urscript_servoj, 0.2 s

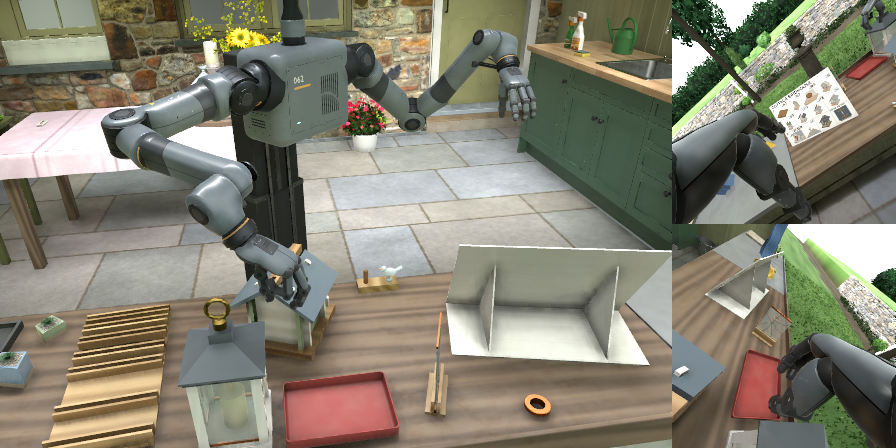R joints -16 83 9 104 98 -51 -25, 497 -491 1069, 1 0 -100, 89 46 0, 35, tips 17 21 124, 26 72 125, 6 72 125, -13 40 66. L joints 11 41 32 116 77 -99 -26, 503 401 1205, 17 -14 -98, -74 63 -22, 96, tips 17 13 122, 29 -106 123, 6 -107 125, -18 -107 121. Torso joints 796. Base. Camera 1112 -996 1640, -60 64 -47, 74 67 -3
servoj([-0.2718, 1.4511, 0.1642, 1.8083, 1.7057, -0.8963, -0.4433]) # right
rq_move(163) # right
set_thumb([0.017, 0.021, 0.124]) # right
set_index([0.026, 0.072, 0.125]) # right
set_middle([0.006, 0.072, 0.125]) # right
set_ring([-0.013, 0.040, 0.066]) # right
servoj([0.2005, 0.7130, 0.5536, 2.0270, 1.3407, -1.7195, -0.4552]) # left
rq_move(0) # left
set_thumb([0.017, 0.013, 0.122]) # left
set_index([0.029, -0.106, 0.123]) # left
set_middle([0.006, -0.107, 0.125]) # left
set_ring([-0.018, -0.107, 0.121]) # left
set_torso([0.796])
set_base([0.000, 0.000, 0.0000])

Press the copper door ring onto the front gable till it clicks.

servoj([-0.2866, 1.4511, 0.1782, 1.8156, 1.7057, -0.8947, -0.4422]) # right
servoj([0.1966, 0.7122, 0.5593, 2.0324, 1.3434, -1.7218, -0.4550]) # left
set_base([0.054, 0.000, 0.0040])
